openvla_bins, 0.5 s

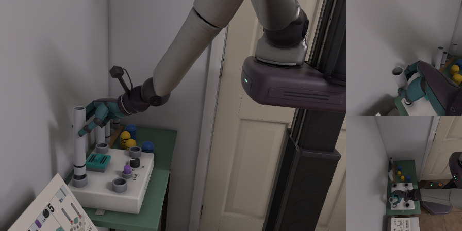R -254 36 777, -69 71 -13, -52 -36 77, 25, tips 15 26 124, 23 65 125, 5 66 125, -10 42 56, -22 42 51. Base. Camera 584, 8 -92 -38

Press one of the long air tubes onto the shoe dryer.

123 134 127 132 130 123 26 128 128 128 128 128 128 128 128 128 128 128 128 128 128 128 128 128 128
